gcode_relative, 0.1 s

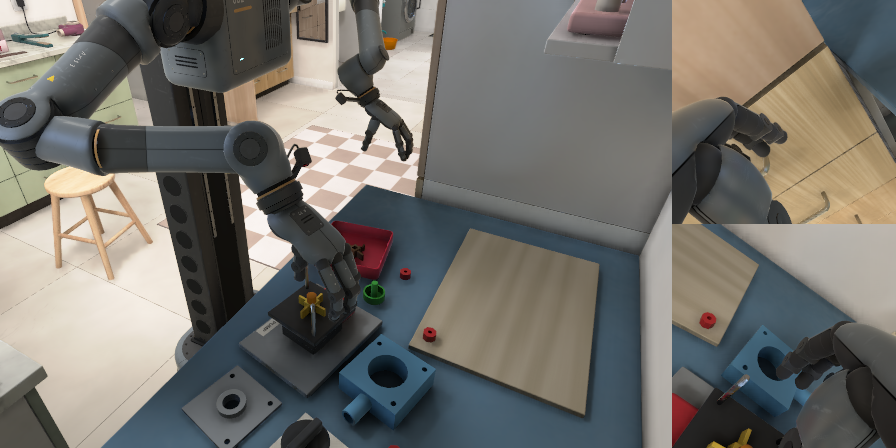R 489 -411 128, -1 0 -100, 97 -23 -1, 77, tips 17 1 124, 28 93 126, 6 96 125, -17 96 121. L 343 237 47, 1 0 -100, -100 0 -1, 96, tips 17 13 122, 29 -106 123, 6 -107 125, -18 -107 121. Camera 728 -861 580, -36 75 -56, 90 44 1

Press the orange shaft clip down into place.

T1 G91 G1 X18.0 Y-3.8 Z-3.8 A0.0 B0.0 C0.0 S60.7
T1 M100 (thumb) 0.1 3.9 0.4
T1 M100 (index) -0.7 -5.5 0.4
T1 M100 (middle) 0.0 -4.7 0.2
T1 M100 (ring) 0.4 -3.3 0.1
T2 G91 G1 X0.1 Y0.0 Z0.0
